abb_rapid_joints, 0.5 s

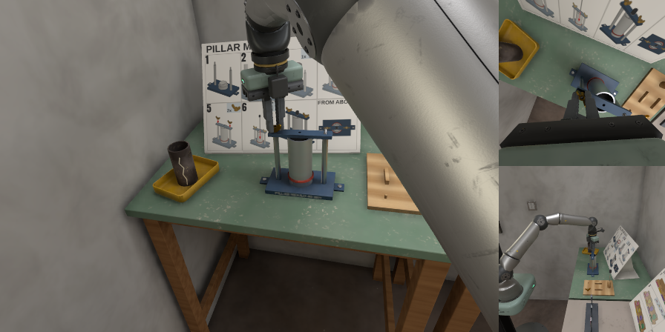R joints -49 46 -29 63 21 76 170, 571 364 156, 0 0 -100, 55 -84 0, 11. Torso joints 438. Camera 8 213 460, 77 30 -57, 29 -95 -11
MoveAbsJ [-49.2,45.6,-28.8,62.9,20.8,76.1,169.7], vmax, fine, tool0;
g_MoveTo 11.4;
Set_torso [437.8];

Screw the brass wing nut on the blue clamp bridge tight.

MoveAbsJ [-49.3,45.6,-28.9,62.9,20.9,76.1,170.5], vmax, fine, tool0;
g_MoveTo 36.8;
